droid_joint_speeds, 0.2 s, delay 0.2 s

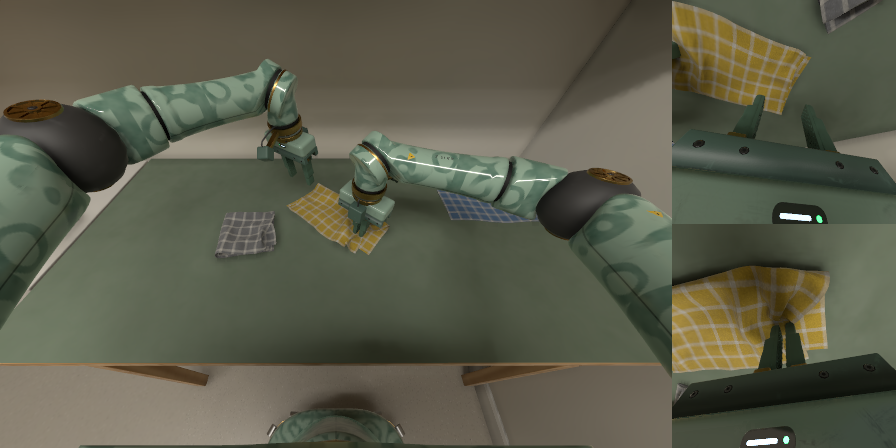R joints 92 20 -89 87 -132 101 72, 541 -59 815, 2 5 -100, -59 -80 -5, 7. L joints 107 14 -99 59 -110 92 -19, 658 90 892, 10 -10 -99, 59 81 -2, 50. Torso joints 225. Base. Head 0 50. Camera 193 0 1254, 64 0 -77, 0 -100 0

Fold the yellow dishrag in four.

[0.00, 0.00, 0.00, 0.00, 0.00, 0.00, 0.00, 0.94, 0.00, 0.00, 0.00, 0.00, 0.00, 0.00, 0.00, 0.55, 0.000, 0.000, 0.000, 0.00, 0.00, 0.00]
